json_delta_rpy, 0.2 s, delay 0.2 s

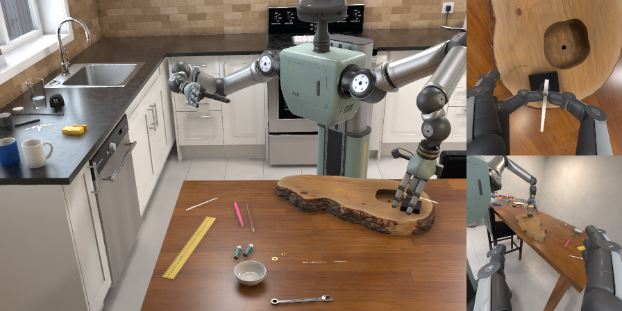R 426 -226 239, 1 100 -7, 96 1 28, 126, tips 0 -75 145, 23 74 147, 0 74 147, -23 74 147. L 298 571 83, 3 -18 -98, -98 -20 0, 5, tips 0 14 129, 23 -78 145, 0 -9 131, -23 -87 141. Camera 1540 1221 863, -58 -69 -43, -75 66 -4

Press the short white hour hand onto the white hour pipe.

{"left": {"position": {"x": 0.4, "y": -1.5, "z": 0.3}, "grip": 0.00}}
